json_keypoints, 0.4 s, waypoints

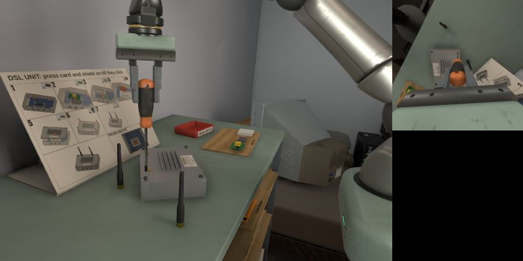R 547 201 235, 0 0 -100, 72 69 0, 31. Base. Camera 228 651 322, 39 -88 -28, -91 -42 4
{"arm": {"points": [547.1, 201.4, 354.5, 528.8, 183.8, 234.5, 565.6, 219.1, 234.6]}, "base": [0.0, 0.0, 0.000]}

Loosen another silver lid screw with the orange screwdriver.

{"arm": {"points": [533.9, 193.3, 367.8, 513.2, 192.9, 247.7, 555.1, 193.4, 247.8]}, "base": [0.0, -0.7, 0.000]}
